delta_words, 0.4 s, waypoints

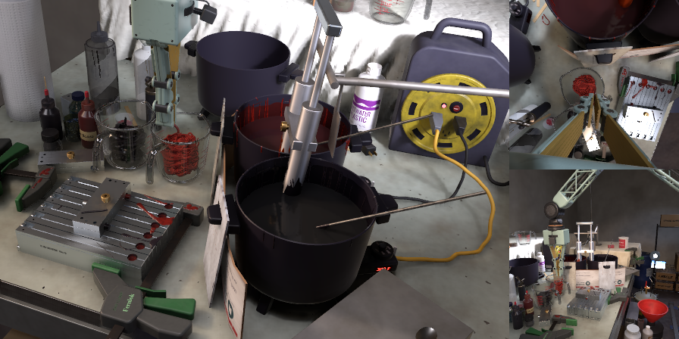R -127 543 932, -1 100 -2, -21 -2 -98, 3. Camera 701, 4 58 81, 100 -8 0

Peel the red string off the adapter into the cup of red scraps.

R right 19 down 26 away 28 tipaway 1 tipright 1 close 3
